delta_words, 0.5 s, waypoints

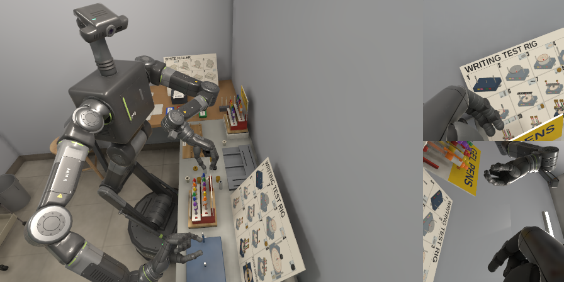R -71 694 285, 99 -16 -4, -3 -42 91, 9, tips 15 30 124, 16 64 125, 6 44 74, -10 41 66, -21 39 60. L -44 660 582, 12 91 -39, -99 13 0, 13, tips 15 -33 124, 24 -61 125, 7 -61 125, -10 -40 66, -22 -40 59. Base. Camera 928, -3 67 74, 100 4 0

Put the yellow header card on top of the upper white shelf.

R up 1 away 1 tipaway 0 open 1t500500500i499500500m500500500r500500500l500500500 L left 52 up 40 away 76 tipaway 6 cw 17 tipleft 3 open 1t500500500m500500500r500500500l500500500 B500500500
